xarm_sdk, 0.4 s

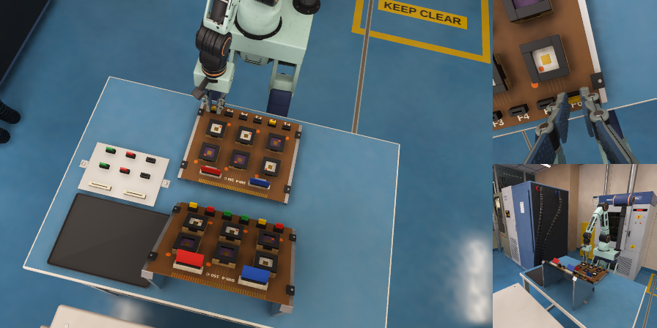R 320 -64 908, 1 0 -100, 0 -100 0, 18. Base. Camera 925 97 1918, -40 -2 -91, -22 97 7
arm.set_servo_cartesian([319.8, -64.2, 907.5, -179.9, -0.7, 0.0])
arm.set_gripper_position(110)
base.move(0.0, 0.0, 0.0)

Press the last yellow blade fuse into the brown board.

arm.set_servo_cartesian([318.9, -64.0, 908.5, -179.9, -0.7, 0.1])
arm.set_gripper_position(203)
base.move(0.1, -0.2, 0.0)
